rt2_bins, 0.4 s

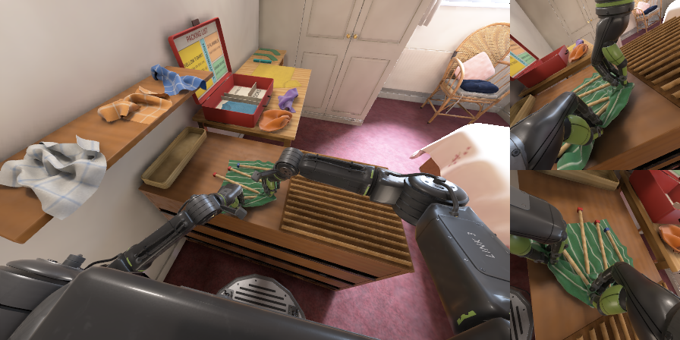R 457 33 745, -26 -13 -96, 76 58 -29, 0, tips 15 45 122, 21 56 125, 4 56 124, -13 53 122, -28 54 109. L 402 137 730, 13 -21 -97, -99 7 -15, 0, tips 14 -38 125, 21 -51 126, 4 -49 126, -12 -47 122, -28 -49 109. Base. Head 12 50. Camera 97 17 1316, 63 13 -77, 21 -98 0

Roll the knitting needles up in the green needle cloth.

0 114 120 128 149 121 103 255 128 128 128 128 128 128 128 128 128 128 128 128 128 128 128 127 129 128 123 127 126 255 128 128 128 128 128 128 128 128 128 128 128 128 128 128 128 128 128 128 128 128
